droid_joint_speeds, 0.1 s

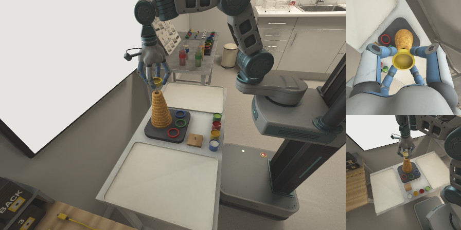R joints -2 -17 23 78 -4 78 107, 624 153 276, -1 1 -100, 10 -100 -1, 52, tips 0 -35 158, 36 0 157, 0 36 158, -35 0 157. Torso joints 581. Base. Camera 351 716 632, 25 -69 -67, -96 -29 -6

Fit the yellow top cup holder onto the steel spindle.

[-0.26, 0.41, -0.11, 0.16, -0.10, -0.12, 1.95, 0.77, 0.000, 0.000, 0.000, 0.000, 0.000, 0.000, 0.000, 0.000, 0.000, 0.000, 0.000, 0.000, 0.000, 0.000, 0.000, 0.00]
